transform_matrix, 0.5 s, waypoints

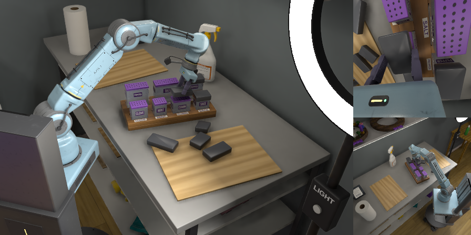R 426 -399 141, -28 30 -91, 86 51 -9, 53. Base. Camera -869 -665 936, 79 17 -59, 23 -97 3
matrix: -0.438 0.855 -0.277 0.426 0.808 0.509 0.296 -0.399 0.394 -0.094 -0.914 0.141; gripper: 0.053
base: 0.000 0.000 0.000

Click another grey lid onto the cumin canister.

matrix: -0.441 0.854 -0.276 0.432 0.805 0.512 0.299 -0.398 0.397 -0.090 -0.913 0.133; gripper: 0.044
